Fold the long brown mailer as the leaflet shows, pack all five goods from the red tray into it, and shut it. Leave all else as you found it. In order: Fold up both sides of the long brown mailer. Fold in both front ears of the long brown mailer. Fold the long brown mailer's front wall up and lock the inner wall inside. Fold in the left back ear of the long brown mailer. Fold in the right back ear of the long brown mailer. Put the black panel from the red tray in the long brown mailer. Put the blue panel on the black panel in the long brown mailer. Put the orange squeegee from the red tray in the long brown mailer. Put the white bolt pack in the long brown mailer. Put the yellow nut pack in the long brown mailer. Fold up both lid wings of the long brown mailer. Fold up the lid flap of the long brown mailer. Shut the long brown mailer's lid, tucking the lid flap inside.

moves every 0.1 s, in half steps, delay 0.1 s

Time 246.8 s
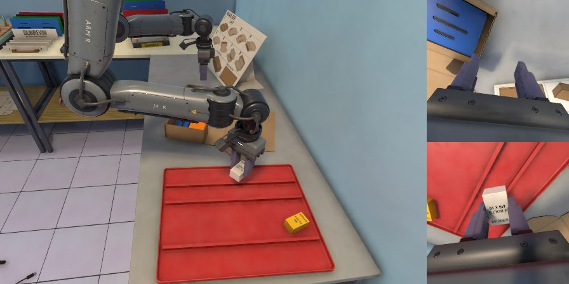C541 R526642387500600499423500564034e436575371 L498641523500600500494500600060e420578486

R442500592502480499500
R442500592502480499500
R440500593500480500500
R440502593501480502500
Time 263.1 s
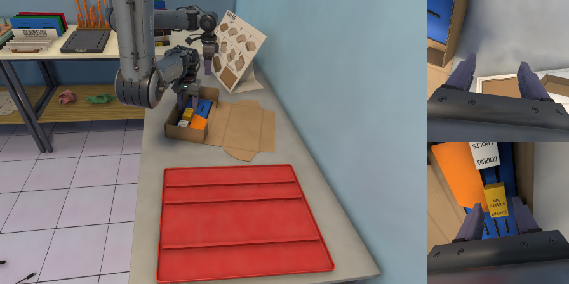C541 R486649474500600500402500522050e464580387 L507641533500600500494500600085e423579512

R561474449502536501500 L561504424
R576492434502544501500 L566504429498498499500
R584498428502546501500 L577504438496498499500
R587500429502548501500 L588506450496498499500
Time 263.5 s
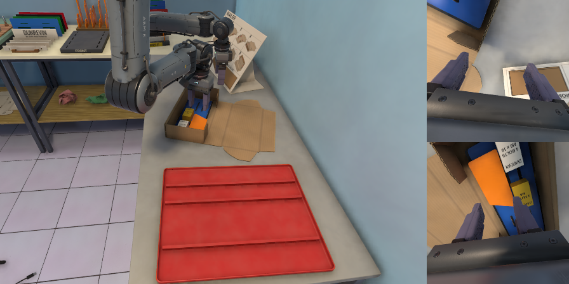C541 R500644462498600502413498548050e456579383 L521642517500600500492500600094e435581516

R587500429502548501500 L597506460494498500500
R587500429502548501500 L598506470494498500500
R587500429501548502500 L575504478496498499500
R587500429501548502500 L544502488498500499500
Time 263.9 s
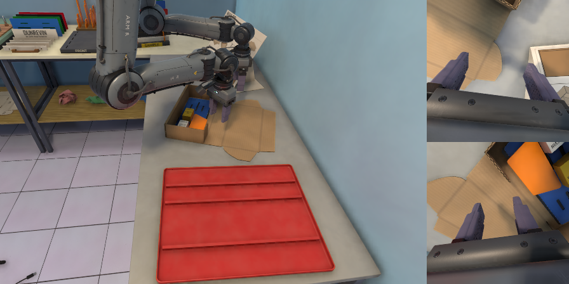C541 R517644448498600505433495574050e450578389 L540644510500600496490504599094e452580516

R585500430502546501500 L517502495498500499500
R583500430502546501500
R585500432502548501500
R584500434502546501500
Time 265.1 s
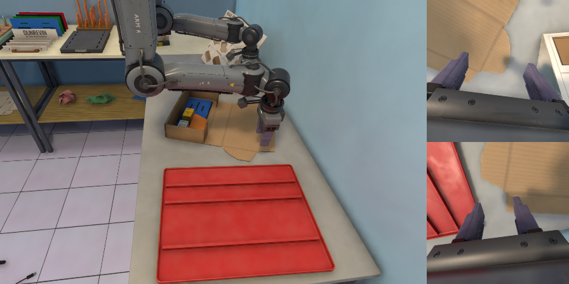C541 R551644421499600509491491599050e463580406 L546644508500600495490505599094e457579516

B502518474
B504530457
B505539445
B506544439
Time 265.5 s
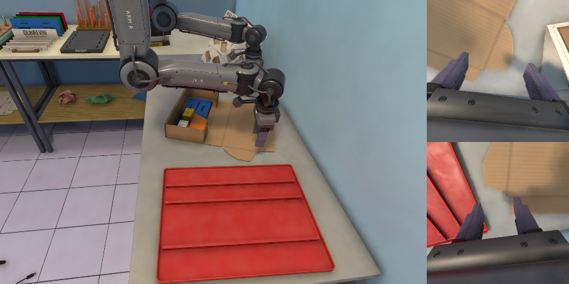C541 R545644420500600509503491600050e456580416 L550644507500600495502505600094e463579526

B507544439
B506539445
B504530458
B502518474
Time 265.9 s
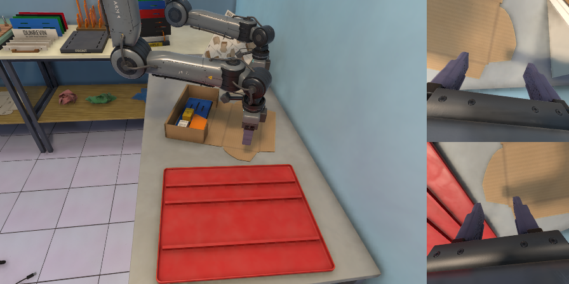C541 R538644422502600509518491598050e449580429 L556644507499600495517505598094e472579537

hold
hold
hold
hold
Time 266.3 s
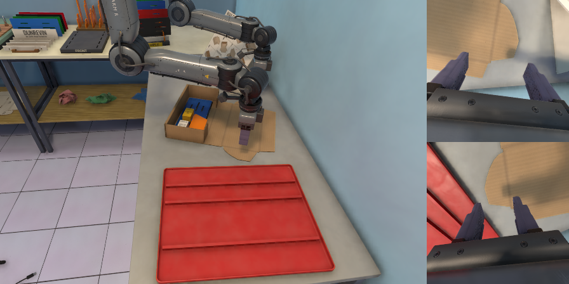C541 R536644421502600509521491597050e447580433 L557644506499600495520506598094e475579540

hold
hold
hold
hold
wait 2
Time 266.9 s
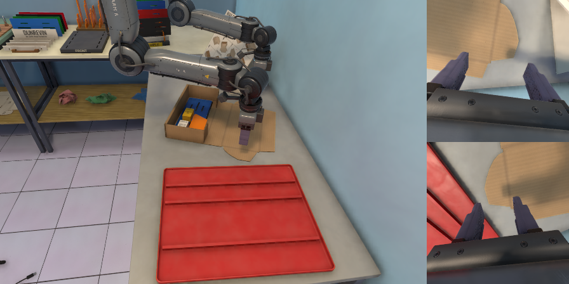C541 R536644421502600509521491597050e447580433 L557644506499600495520505598094e475579540

hold
Re492500500
hold
R501520498 L499520498
R509558496e516500498 L499558498
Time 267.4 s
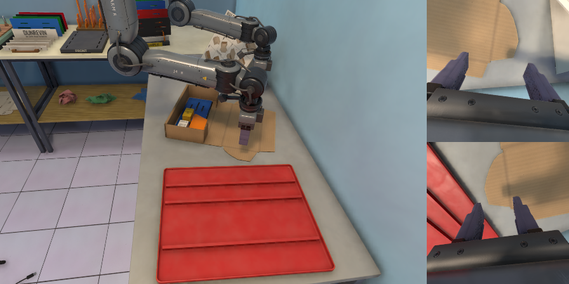C541 R536645421502600509521491597050e447580433 L557644506499600495520506598094e475579540

R513582494e525500491 L498582501
R511582493e528500490 L496582501
R509566496e525500491 L498566501
R503542497 L501542502
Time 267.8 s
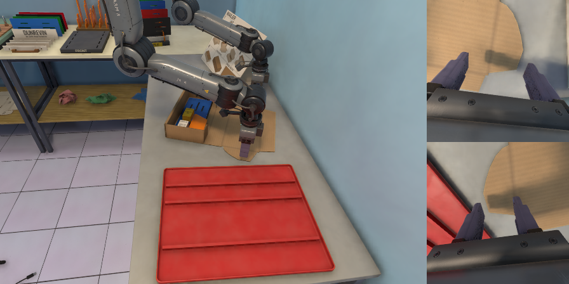C541 R538661420502600509521491597050e453580431 L556661506499600495520505598094e481578543

R501522504 L498522494
R501508512 L496508486
R505504517498498501500 L495500483
R502502516496498501500 L497498488504500499500
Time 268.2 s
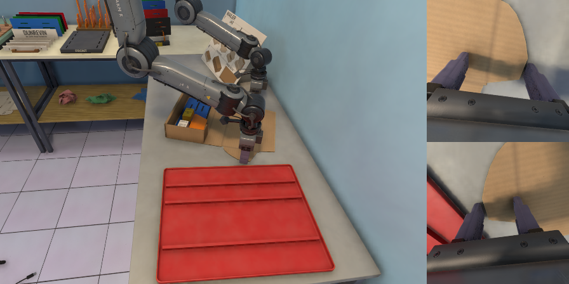C541 R539665421502600508521492597051e454580430 L556665504499600495520505598094e482577543

R504498514488498503500 L498496494508500498500
R504494514477498506500 L498492492514500496500
R503488512474498505500 L499486488514502496500
R502482514486500504500 L498478484
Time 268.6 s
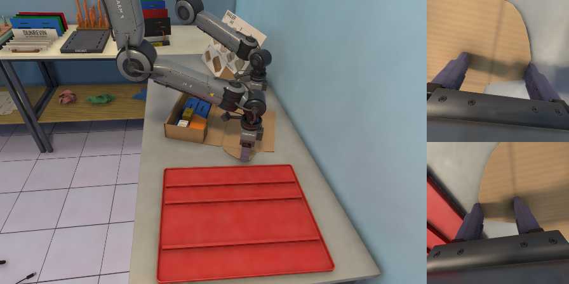C541 R539664422498600493521507598052e455580421 L556665504501600505520495598094e483577544

R504474522504500499500 L497472480496500501500
R505466528519498495500 L495466474488500503500
R507462533526498495500 L494462469485502504500
R509464541526498495507 L492464463484502502500
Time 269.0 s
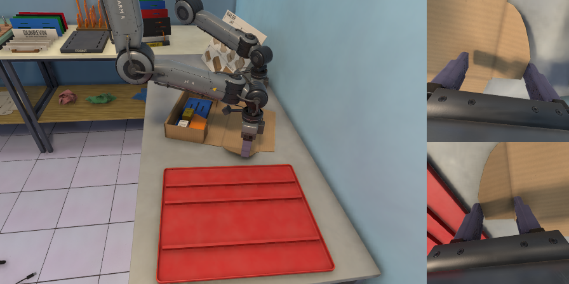C541 R540658424499600496521504598053e452581425 L556658502500600503520497598094e480578543

R508470547521500494500 L490470455486500502500
R510480555515500496500 L488480447
R511494559 L488492445494502502500
R511510563 L487502450
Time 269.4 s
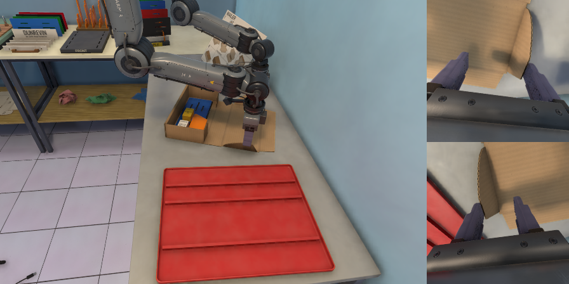C541 R542651432502600507521493598052e452580431 L554652492499600497520504598094e479578538

R510526560 L488514454496500501500
R508542547 L489528457
R504552530 L490540463
R501554520 L492548471
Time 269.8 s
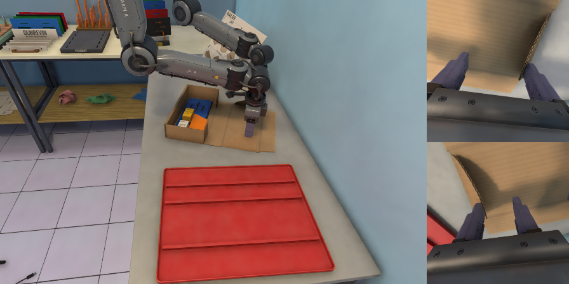C541 R544656444502600508521492597049e456580434 L552657483499600495520505598094e482576534

R500544515 L494542485
R498524507 L497522497
L498508501
hold
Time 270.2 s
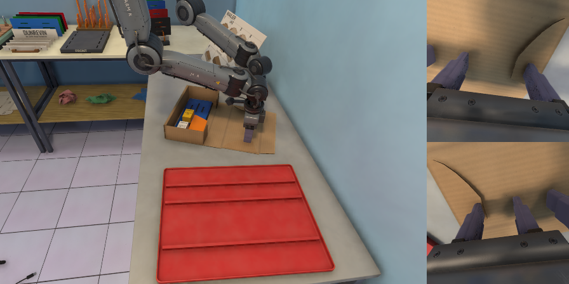C541 R545663446502600508521491597050e458580435 L551663479499600495520505598094e484575532

L499502502
hold
hold
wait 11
R499504502 L499498504
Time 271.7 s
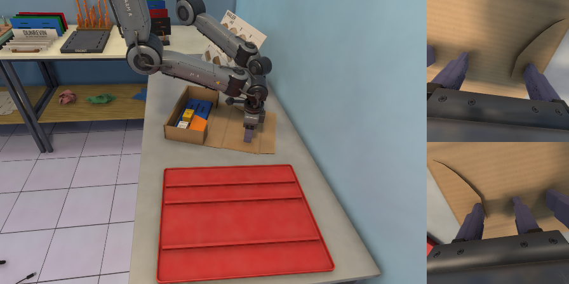C541 R545663446502600508521492597050e458580435 L551663479499600495520505598094e484575532

R498486499 L500482506
R497468495 L501464512
R493460483 L504458522
R492458471 L506458531
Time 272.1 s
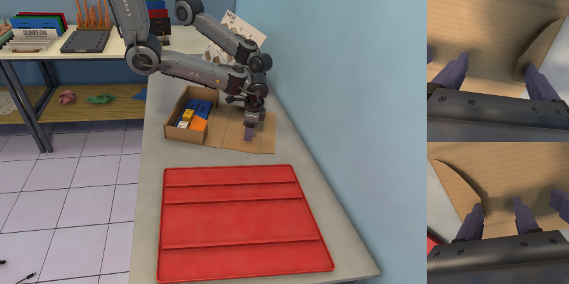C541 R544658445502600509521491597050e455580434 L551658481499600495520505598094e481577534

R491450457 L509450541
R492444455500492500540 L507444542
R511464479500456500540 L495464520502500499500
R532490504498418499540 L480492493504500499500
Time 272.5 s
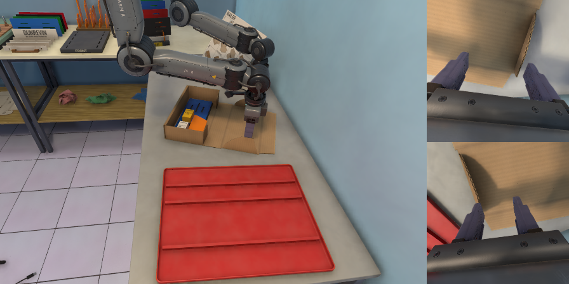C541 R543647436502600509514491599050e453580432 L553647489499600495520506598094e476578536

R543500513498402499540 L474504480504500499500
R541504514498398499540 L472506479504500499500
R539504515498398499536 L470506479504500501500
R540502516498400499500 L472506479
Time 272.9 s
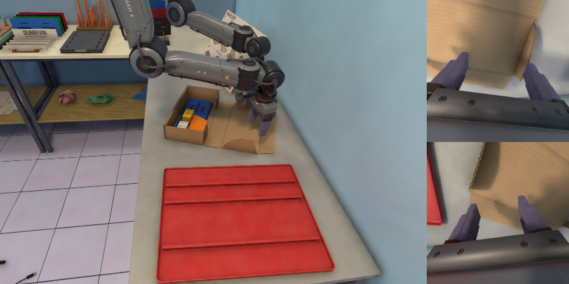C541 R552647439497600506442493581079e466579429 L547647485500600498520502598094e474579538

R543502515498400499500 L473504476502500499500
R538502513499406498500 L474504480504500499500
R522502506500444500500 L482504488
R507502502500482500500
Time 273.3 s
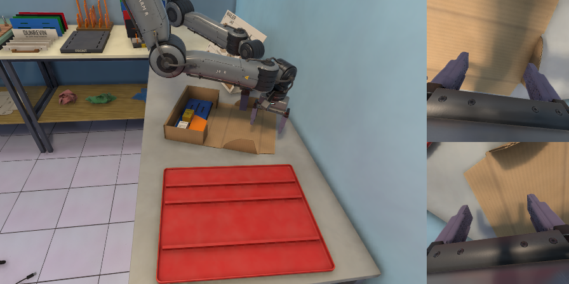C541 R560648442495600501403495523094e478576425 L541648481500600500520500598094e473579538

hold
hold
R498542492 L500542492
R496580486 L500580485
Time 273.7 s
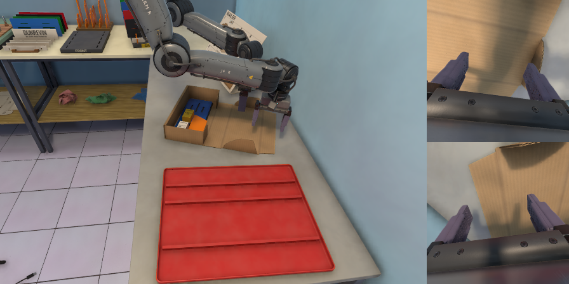C541 R560649443495600501402495520094e479575424 L541650480500600500520500598094e474579537

R496574485500502500500 L499578488500502500500
R499550490 L500556492
R499534498 L501540498
R498520501 L500530500
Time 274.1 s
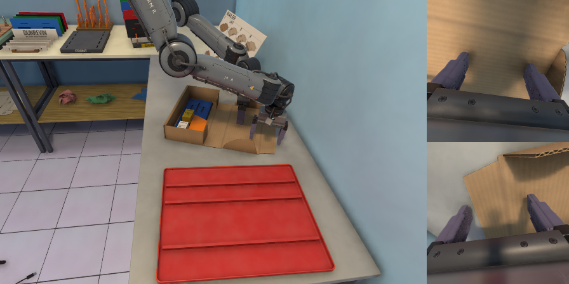C541 R560664440495600501402495521094e483574421 L540665478499600500521500598094e479577534

R490510503 L501522502
R480504503 L501522502
R480500503 L502522501
R482498503 L504522501
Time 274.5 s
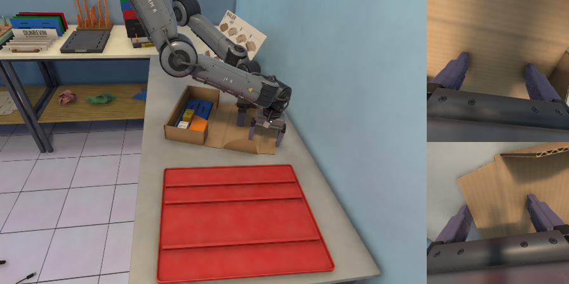C541 R559665440497600501402497521094e481574420 L541665478499600500521500598094e479577534

R478494504
R476490502 L506522500
R472486505
R471484508 L506522500
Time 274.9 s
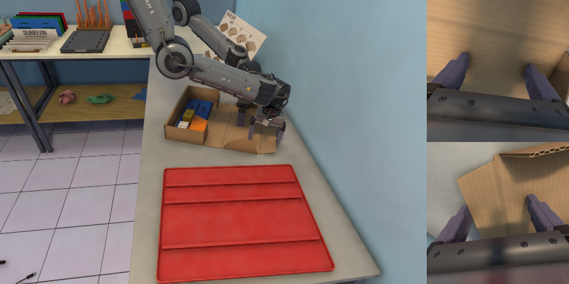C541 R558662440498600501402497522094e478576420 L541665477499600500522500598094e480577534

R469482508
R465480509
R459478511
R454478512 L504522501
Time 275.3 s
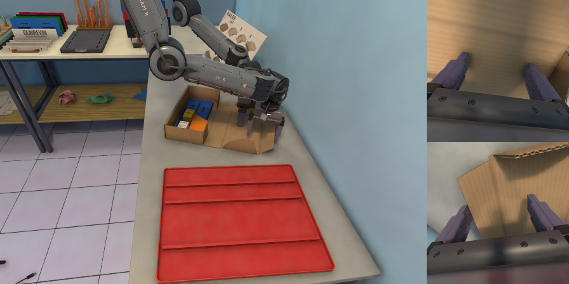C541 R555656441498600501402498522094e472578421 L541665477499600500522500598094e480577534

R445484512 L502522501
R440492514
R438506514 L501522502
R440518514
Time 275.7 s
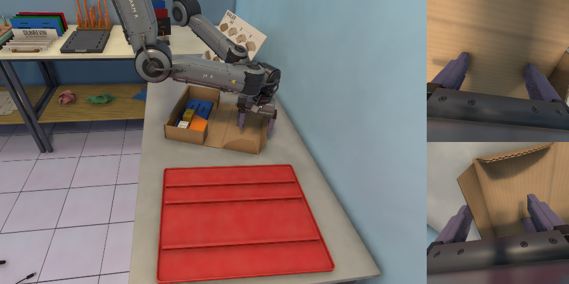C541 R546651443498600500402498522094e461580422 L541665477499600500522500598094e480577534

R445532512
R453540510
R470538506
R490526501
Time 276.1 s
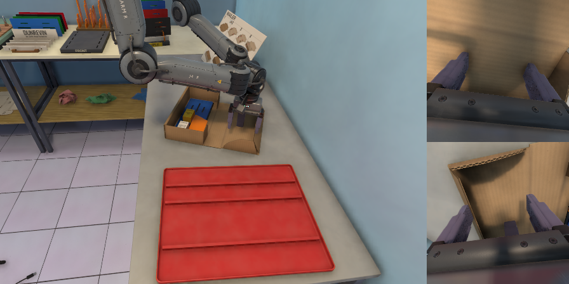C541 R536655445497600501402497521092e455580420 L541665477500600500521500598094e480577534

hold
R504504499
R514490496
R527476493
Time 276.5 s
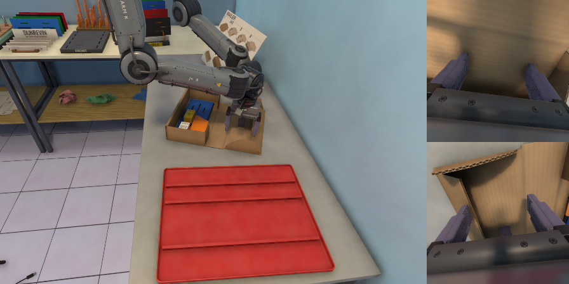C541 R537657445496600501402496521094e457580421 L542665477500600500521500598094e480577534

R541474489
R544478488 L489514507
R537472490 L474478513
R525468493500506500500 L456436522500500500500
